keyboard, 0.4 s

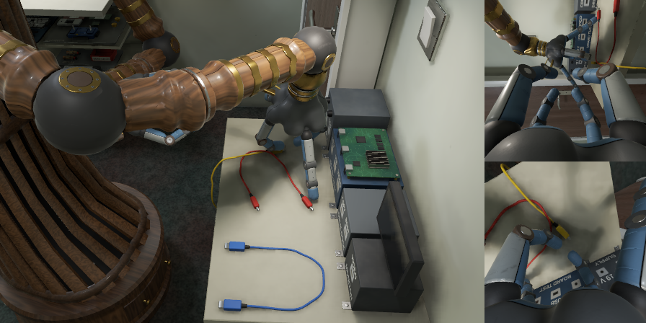R 109 649 730, -6 98 20, 95 0 30, 23, tips 0 -21 163, 145 0 159, 0 21 163, -145 0 159. L -98 541 729, 100 3 -5, -6 71 -71, 47, tips 0 33 178, 33 0 179, 0 -33 179, -33 0 179. Camera 679, 0 69 72, 100 0 0

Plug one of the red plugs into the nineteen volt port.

R> a25 f2 s12
